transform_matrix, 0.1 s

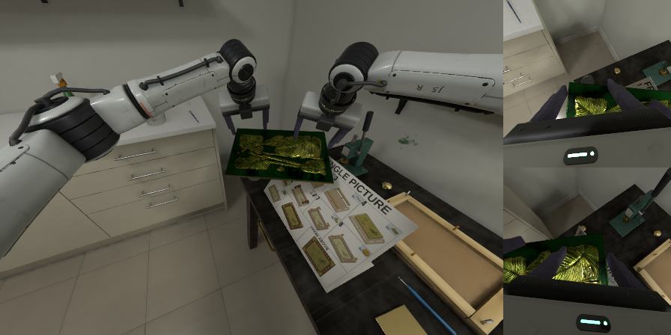R 644 -121 312, 52 -1 -85, -23 -96 -13, 100. L 684 93 314, 54 0 -84, 21 -97 14, 100. Base. Camera 154 12 593, 75 10 -65, 14 -99 0
right matrix: 0.821 -0.231 0.522 0.644 -0.263 -0.965 -0.013 -0.121 0.507 -0.126 -0.853 0.312; gripper: 0.100
left matrix: 0.817 0.210 0.537 0.684 0.251 -0.968 -0.005 0.093 0.519 0.139 -0.844 0.314; gripper: 0.100
base: 0.000 0.000 0.000

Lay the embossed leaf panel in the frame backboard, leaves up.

right matrix: 0.821 -0.209 0.532 0.643 -0.269 -0.962 0.038 -0.104 0.504 -0.174 -0.846 0.316; gripper: 0.096
left matrix: 0.822 0.203 0.532 0.679 0.263 -0.964 -0.040 0.075 0.504 0.173 -0.846 0.316; gripper: 0.096
base: 0.005 -0.001 0.012
